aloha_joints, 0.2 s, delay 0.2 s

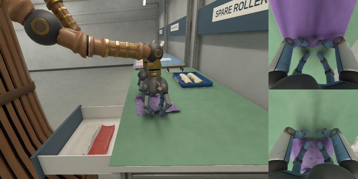R joints -23 32 -1 47 -3 -80 -117, 702 7 839, 0 -6 -100, -78 62 -4, 44, tips 0 -33 177, 30 0 177, 0 30 177, -30 0 177. L joints 20 20 -28 68 7 -87 60, 674 264 838, -1 5 -100, -59 -81 -3, 54, tips 0 38 177, 37 -1 177, 0 -35 177, -36 0 177. Torso joints 620. Base. Camera 660 -610 1186, -9 93 -34, 100 7 -7
[0.348, 0.356, -0.494, 1.186, 0.121, -1.515, 1.053, 0.28, 0.000, 0.038, 0.177, 0.037, -0.001, 0.177, 0.000, -0.035, 0.177, -0.036, 0.000, 0.177, -0.395, 0.560, -0.017, 0.824, -0.045, -1.400, -2.048, 0.22, 0.000, -0.033, 0.177, 0.030, 0.000, 0.177, 0.000, 0.030, 0.177, -0.030, 0.000, 0.177, 0.620, 0.000, 0.000, 0.000]

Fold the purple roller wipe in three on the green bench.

[0.340, 0.358, -0.496, 1.177, 0.119, -1.506, 1.064, 0.27, 0.000, 0.038, 0.177, 0.036, 0.000, 0.177, 0.000, -0.034, 0.177, -0.035, 0.000, 0.177, -0.398, 0.561, -0.018, 0.822, -0.044, -1.399, -2.044, 0.14, 0.000, -0.023, 0.179, 0.022, 0.000, 0.179, 0.000, 0.022, 0.179, -0.021, 0.000, 0.179, 0.620, 0.000, 0.000, 0.000]
